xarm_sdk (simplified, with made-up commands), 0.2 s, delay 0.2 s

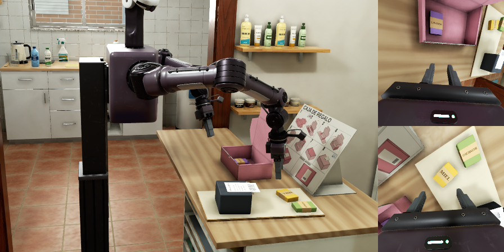R 570 -277 982, 14 -1 -99, -48 -87 -6, 76. L 404 90 1017, 17 -42 -89, -4 -91 42, 31. Base. Camera -118 -1624 1583, 23 93 -29, 97 -23 4
right.set_servo_cartesian([569.6, -277.4, 981.6, -176.6, -7.1, -29.3])
right.set_gripper_position(590)
left.set_servo_cartesian([404.0, 89.8, 1017.4, 154.7, -9.9, 2.3])
left.set_gripper_position(240)
base.move(0.0, 0.0, 0.0)

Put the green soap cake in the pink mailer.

right.set_servo_cartesian([591.0, -365.2, 983.5, -179.2, -9.1, -12.9])
right.set_gripper_position(567)
left.set_servo_cartesian([403.9, 89.7, 1017.4, 154.7, -9.9, 2.3])
base.move(-0.1, 0.0, 0.0)
